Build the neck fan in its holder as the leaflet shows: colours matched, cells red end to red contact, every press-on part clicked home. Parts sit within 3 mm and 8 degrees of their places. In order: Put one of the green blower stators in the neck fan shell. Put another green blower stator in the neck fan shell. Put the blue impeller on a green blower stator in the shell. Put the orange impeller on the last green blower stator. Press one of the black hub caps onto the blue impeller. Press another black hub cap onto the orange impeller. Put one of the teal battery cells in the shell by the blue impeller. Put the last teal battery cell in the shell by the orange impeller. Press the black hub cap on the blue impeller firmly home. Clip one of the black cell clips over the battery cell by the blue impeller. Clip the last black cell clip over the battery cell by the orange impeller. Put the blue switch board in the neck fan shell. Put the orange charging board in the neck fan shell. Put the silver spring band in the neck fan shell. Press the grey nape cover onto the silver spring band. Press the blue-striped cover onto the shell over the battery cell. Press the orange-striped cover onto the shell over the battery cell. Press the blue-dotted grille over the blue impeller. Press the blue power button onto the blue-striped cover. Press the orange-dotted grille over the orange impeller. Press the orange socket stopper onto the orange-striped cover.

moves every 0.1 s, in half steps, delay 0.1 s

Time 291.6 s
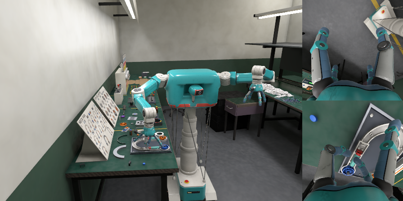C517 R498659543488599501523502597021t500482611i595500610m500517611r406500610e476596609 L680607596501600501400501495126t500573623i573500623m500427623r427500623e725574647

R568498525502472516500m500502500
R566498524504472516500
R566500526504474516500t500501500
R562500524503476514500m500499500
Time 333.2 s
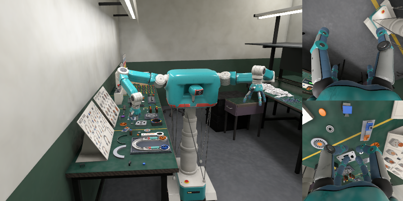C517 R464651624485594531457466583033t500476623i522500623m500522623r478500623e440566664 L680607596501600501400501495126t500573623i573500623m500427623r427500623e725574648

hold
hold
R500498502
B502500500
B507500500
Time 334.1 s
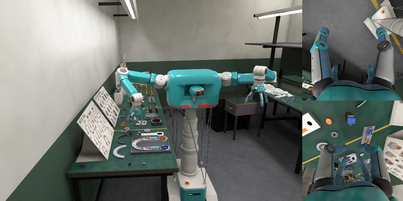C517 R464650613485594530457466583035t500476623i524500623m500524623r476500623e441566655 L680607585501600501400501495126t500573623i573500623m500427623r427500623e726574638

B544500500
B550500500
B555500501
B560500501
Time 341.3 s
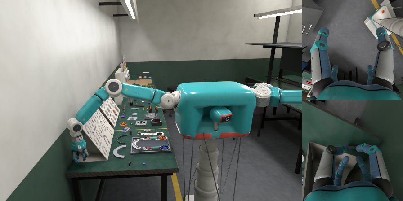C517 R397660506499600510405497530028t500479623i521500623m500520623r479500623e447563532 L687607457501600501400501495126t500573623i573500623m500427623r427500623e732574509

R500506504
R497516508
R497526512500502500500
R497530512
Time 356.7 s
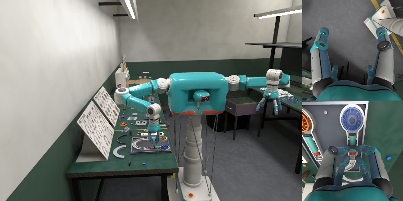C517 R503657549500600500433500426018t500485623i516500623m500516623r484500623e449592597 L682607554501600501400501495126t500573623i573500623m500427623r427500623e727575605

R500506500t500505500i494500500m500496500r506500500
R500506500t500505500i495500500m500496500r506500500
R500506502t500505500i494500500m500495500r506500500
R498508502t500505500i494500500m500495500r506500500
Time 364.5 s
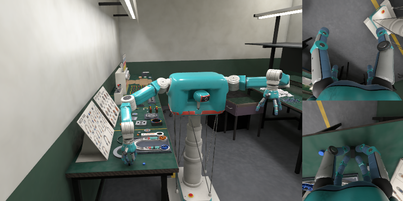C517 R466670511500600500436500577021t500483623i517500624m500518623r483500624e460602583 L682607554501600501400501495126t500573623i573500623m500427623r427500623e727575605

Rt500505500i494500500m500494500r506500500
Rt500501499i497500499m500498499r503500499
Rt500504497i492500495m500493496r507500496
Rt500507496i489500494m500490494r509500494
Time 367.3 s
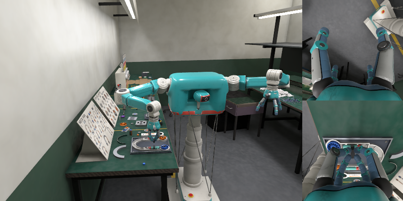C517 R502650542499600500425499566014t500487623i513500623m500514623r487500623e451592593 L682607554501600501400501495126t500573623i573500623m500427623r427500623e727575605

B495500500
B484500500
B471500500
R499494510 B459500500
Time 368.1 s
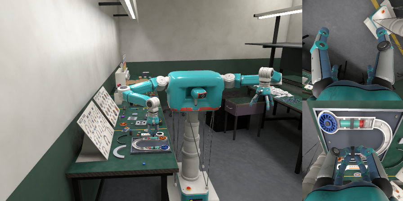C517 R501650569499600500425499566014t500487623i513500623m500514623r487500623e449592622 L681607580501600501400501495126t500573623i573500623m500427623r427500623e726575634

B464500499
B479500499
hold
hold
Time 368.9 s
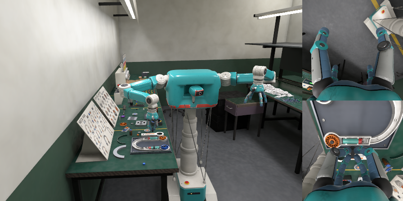C517 R500650582499600500425499566013t500487623i513500623m500514623r487500623e448592633 L680607593501600501400501495126t500573623i573500623m500427623r427500623e725575644

Ri491499496r507499497
Ri491499496r507499497
Ri491499496r507499497
Ri491499496r508499496
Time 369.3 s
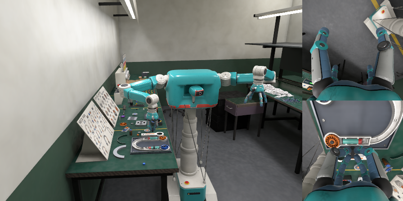C517 R500650582499600500425499566013t500487623i513500623m500514623r487500623e448592633 L680607593501600501400501495126t500573623i573500623m500427623r427500623e725575644

R500502500i491499496r508499496
R502510500i491499496r508499496
R502522500498498500500i491499496r507499497
R502534500i491499496r507499497
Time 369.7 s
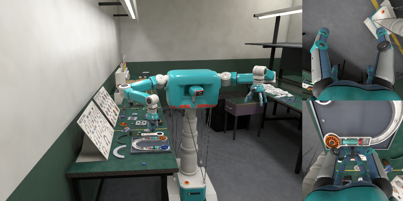C517 R500652581499600500425499566013t500487623i513500623m500514623r487500623e449594632 L680607593501600501400501495126t500573623i573500623m500427623r427500623e725575644

R502536500i491499496r507499497
R502526500498500498500i491499496r507499497
R500516500i491499495r508498496
R500510500i491498495r508498496
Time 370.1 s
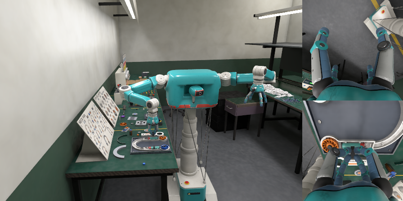C517 R501660581500600499424501565013t500487623i513500623m500514623r487500623e449597633 L680607593501600501400501495126t500573623i573500623m500427623r427500623e725575644

R500504502i491498496r508498496
R500500502i492498496r507498496
Ri492498496r507498496
Ri491498496r507498497
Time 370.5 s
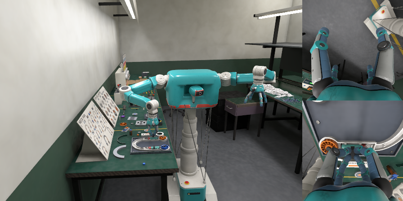C517 R501660581500600499424501565013t500487623i513500623m500514623r487500623e449597633 L680607593501600501400501495126t500573623i573500623m500427623r427500623e725575644

R500498502i491498496r507498497
Ri491498496r507498497
Ri491498496r508498497
Ri491498496r508498497
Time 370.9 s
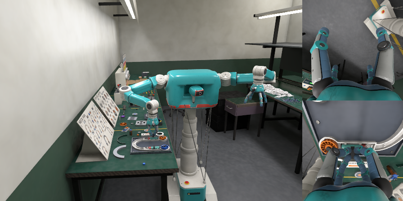C517 R501661581500600499424501565013t500487623i513500623m500514623r487500623e449597633 L680607593501600501400501495126t500573623i573500623m500427623r427500623e725575644

Ri491498496r508498497
R498502500496500502500i491498496r508498496
R498508502490502501500i491498496r508498496
R500514504484504498500i491498496r508498496
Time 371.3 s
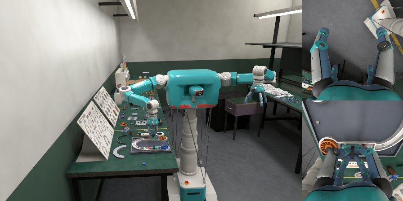C517 R501661581499600497424502565013t500487623i513500623m500514623r487500623e449597634 L680607592501600501400501495126t500573623i573500623m500427623r427500623e725575644

R499514506482502498500i491498496r507498496
R499512506484500498500i491498496r507498496
R500508504i491498496r507498497
R500504502i491498496r507498497
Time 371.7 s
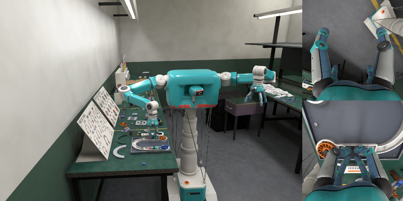C517 R500665582500599486425510566013t500487623i513500623m500514623r487500623e447598637 L680607593501600501400501495126t500573623i573500623m500427623r427500623e725575644

R500502502i491498496r507498497
Ri491498496r508498497
R502498504i491498496r508498497
R500498502504500500500i491498496r508498497
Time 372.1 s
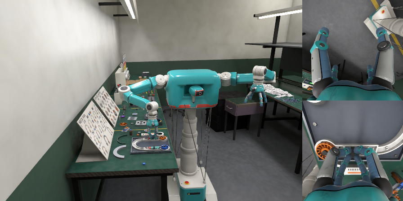C517 R500665582500599486425510566013t500487623i513500623m500514623r487500623e447598638 L680607593501600501400501495126t500573623i573500623m500427623r427500623e725575644

R500500500512500501500i491498496r508498496
R500500496518500502500i491498496m500493497r508498496
R501500494518500502500i491498496r508498496
R500500496514500501500i491498496r508498496
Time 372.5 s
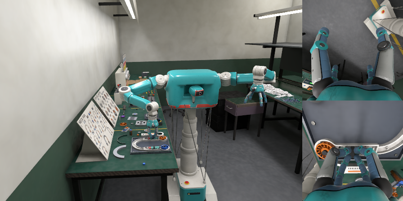C517 R500665582500600495425503566013t500487623i513500623m500514623r487500623e449599634 L680607593501600501400501495126t500573623i573500623m500427623r427500623e725575644

Ri491498496r508498496
Ri491498496r508498496
R500500500i491498496r508498496
Ri491498496r508498496
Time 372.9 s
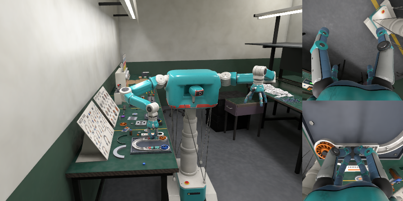C517 R501665581499600499425500566014t500487623i513500623m500514623r487500623e450600633 L680607593501600501400501495126t500573623i573500623m500427623r427500623e725575644

Ri491498496r508498496
Ri491498496r507498497
Rt500504498i494498497m500495498r505498498
Rt500501499i498500499m500498499r502500499
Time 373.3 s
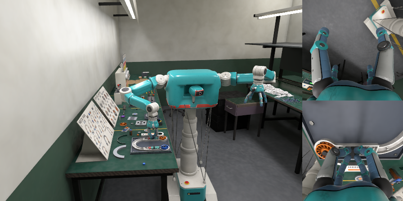C517 R501665581499600499425500566014t500487623i513500623m500514623r487500623e450600633 L680607593501600501400501495126t500573623i573500623m500427623r427500623e725575644

Rt500499500i501500500m500501500r499500500
Rt500498500i502500500m500502500r498500500
R498498500t500497500i503500500m500503500r497500500
Rt500496500i503500500m500504500r496500500
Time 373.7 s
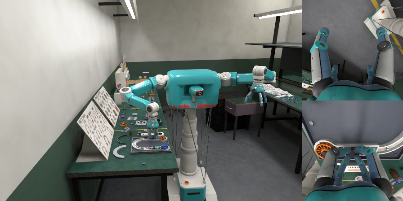C517 R500666581499600499425500566019t500484623i516500624m500516623r484500623e450600633 L680607593501600501400501495126t500573623i573500623m500427623r427500623e725575644

Ri503500500
Rm500502500
hold
hold
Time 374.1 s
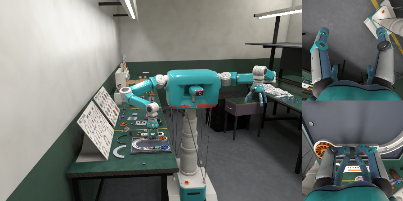C517 R500666581499600499425500566024t500481623i519500624m500519623r481500623e450600633 L680607593501600501400501495126t500573623i573500623m500427623r427500623e725575644

hold
R500494502
R500488502
R502476502
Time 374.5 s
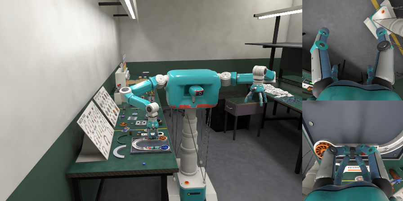C517 R500665581499600499425500566025t500481623i519500624m500519623r481500623e450599633 L680607592501600501400501495126t500573623i573500623m500427623r427500623e725575644

R502466500
R500464500
R500470502502500500500
R500480502
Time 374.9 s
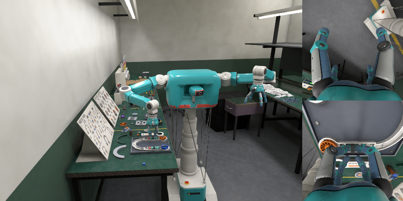C517 R500659581499600499425500566025t500481623i519500624m500519623r481500623e449596632 L680607593501600501400501495126t500573623i573500623m500427623r427500623e725575644

R500486502
R500492502
hold
hold
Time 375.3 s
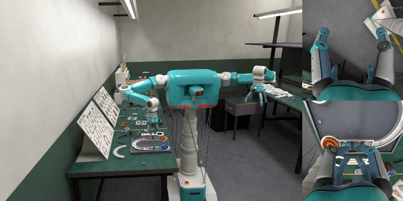C517 R500657581499600500425499566025t500481623i519500624m500519623r481500623e449596632 L680607593501600501400501495126t500573623i573500623m500427623r427500623e725575644

hold
hold
R500496502
hold
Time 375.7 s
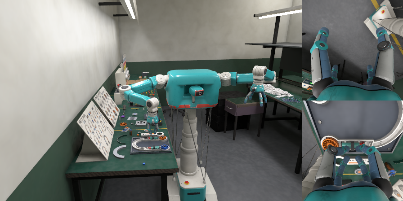C517 R500657581499600500425499566025t500481623i519500624m500519623r481500623e449596632 L680607593501600501400501495126t500573623i573500623m500427623r427500623e725575644

R500496500
hold
hold
Rt500501500i498500500m500499500r501500500
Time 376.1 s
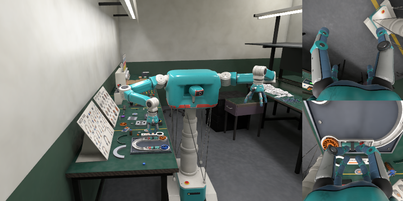C517 R500657581499600500425499566025t500481623i519500624m500519623r481500623e449596632 L680607592501600501400501495126t500573623i573500623m500427623r427500623e725575644

R500500502t500505500i494500500m500494500r506500500
R502504502
R502508502t500505500i494500500m500494500r506500500
R500508502t500505500i493500500m500494500r506500500
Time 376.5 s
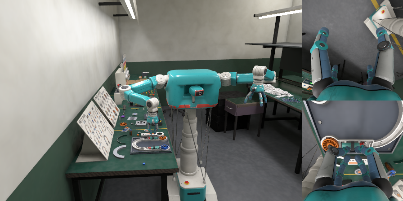C517 R501658581499600500425499566016t500485623i514500624m500515624r485500624e449596632 L680607593501600501400501495126t500573623i573500623m500427623r427500623e725575644

R500508502t500505500i493500500m500494500r506500500
R500506502t500505500i493500499m500494499r506500499
R500506502t500505500i493500499m500493499r507500499
R500506500t500505500m500494500r506500500
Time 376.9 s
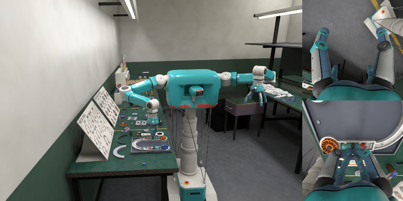C517 R501660581499600500425499566005t500491624i508500624m500509624r491500624e449597632 L680607593501600501400501495126t500573623i573500623m500427623r427500623e725575644

R500508500t500506499m500494499
R500506502t500505497i491500496m500492496r507500496
R500506502t500507497i490500495m500491495r509500495
R500506502m500491495r509500495
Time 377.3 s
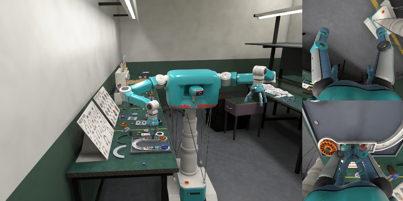C517 R501662581499600500425499566001t500493624i506500625m500507625r493500624e450598632 L680607593501600501400501495126t500573623i573500623m500427623r427500623e725575644

R500508502
R500508500
R500506500
R500504502
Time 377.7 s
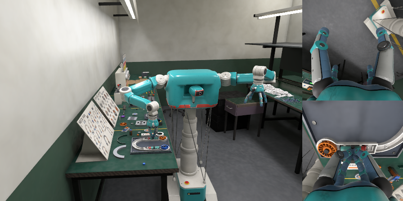C517 R501664581499600500425499566001t500493625i506500625m500507624r493500624e450599632 L680607593501600501400501495126t500573623i573500623m500427623r427500623e725575644

Rr508500496
Rt500509495i487500493m500487493r512500493
Rt500515491i478500486m500479487r521500487
Rt500520487i472500479m500472480r527500480
Rt500519487m500473480
R502510502
R502516502i473500480
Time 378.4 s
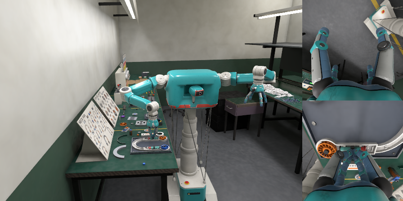C517 R501664581499600500425500566000t500494624i505500624m500506624r494500624e450599632 L680607593501600501400501495126t500573623i573500623m500427623r427500623e725575644

R502520504
R500526504
R500528502502500498500t500516490i477500484m500477485r523500485
R500530502t500508494i487500492m500487492r513500492
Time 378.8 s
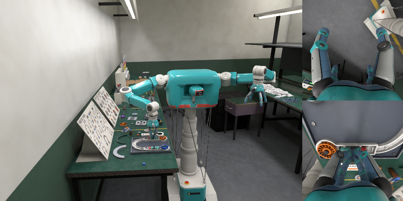C517 R501664581499600499425500566000t500494624i505500624m500506624r494500624e450600632 L680607593501600501400501495126t500573623i573500623m500427623r427500623e725575644

Rt500504497i493500496m500494496r506500496
Rt500507496i489500494m500490494r510500494
Rt500514492i480500488m500481488r519500488
Rt500519488i474500481m500474482r526500482
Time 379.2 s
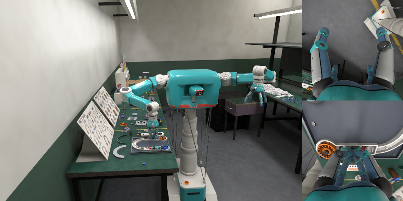C517 R501664581499600499425500566000t500493623i505500623m500506623r494500623e450600632 L680607593501600501400501495126t500573623i573500623m500427623r427500623e725575644

R500520504
R502512504i473500481m500474482
R502506504
R502502504
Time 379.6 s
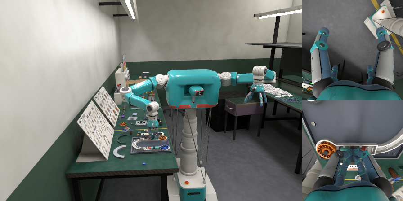C517 R501664581499600500425500566000t500494623i505500623m500506623r495500623e450599632 L680607593501600501400501495126t500573623i573500623m500427623r427500623e725575644

hold
hold
R500494502i474500481
R500480504t500512492i482500487m500482487r518500487
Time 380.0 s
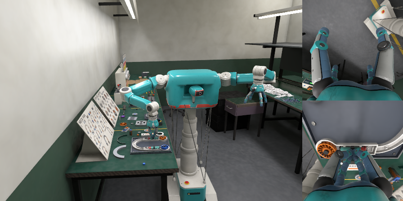C517 R501664581499600500425500566000t500494623i505500624m500506624r495500623e450599632 L680607593501600501400501495126t500573623i573500623m500427623r427500623e725575644

R493444505t500500497i497500495m500497495r502500495
R483418514500498500500t500492499i509500499m500508499r491500499
R456434536500490500500t500492500i510500500m500509500r491500500
R428470555500482500500i508500501
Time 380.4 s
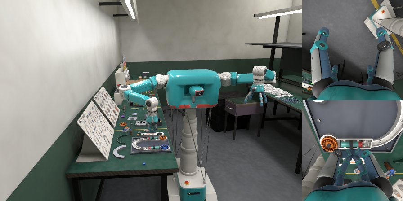C517 R498652583500600500424500565007t500489622i509500622m500510622r491500622e446590637 L680607592501600501400501495126t500573623i573500623m500427623r427500623e725575644

R412492564500480498500t500497501
R408498563500480498500
R408498561500480500500
R408498559500480500500r499500500
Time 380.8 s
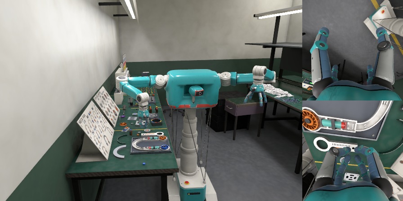C517 R479650596500600500415500553017t500485623i515500623m500515623r485500623e439573657 L680607593501600501400501495126t500573623i573500623m500427623r427500623e725575644

R412498564502480500500
R413498566500480500500
R415498568500480498500
R415500568500480498500
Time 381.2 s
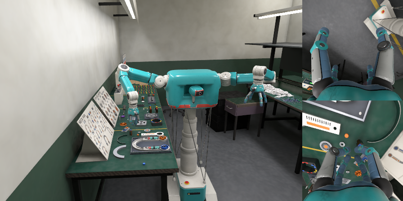C517 R460650610500600499408500540017t500485623i515500623m500516623r485500623e444552669 L680607593501600501400501495126t500573623i573500623m500427623r427500623e725575644

R419508567500482500500
R430518560500484500500
R458528536500488500500
R483534512
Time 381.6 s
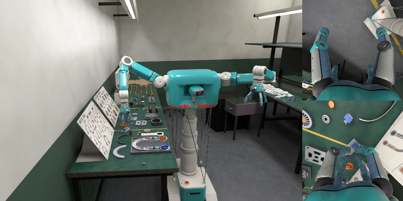C517 R443654624501600500404501527017t500485623i515500623m500516623r484500623e447546672 L680607593501600501400501495126t500573623i573500623m500427623r427500623e725575644

R498528502
R500516500
R500506500
R500502500
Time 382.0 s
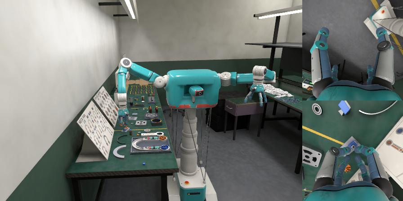C517 R443659624501600500404501527017t500485623i515500623m500516623r484500623e446549671 L680607593501600501400501495126t500573623i573500623m500427623r427500623e725575644

hold
hold
hold
hold
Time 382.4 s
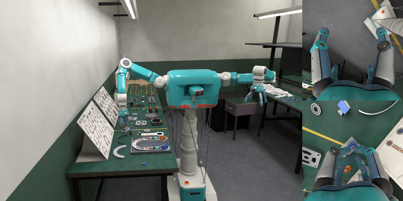C517 R443659624500600500404500527017t500485623i515500623m500516623r484500623e446549671 L680607593501600501400501495126t500573623i573500623m500427623r427500623e725575644

hold
R500500500
hold
hold
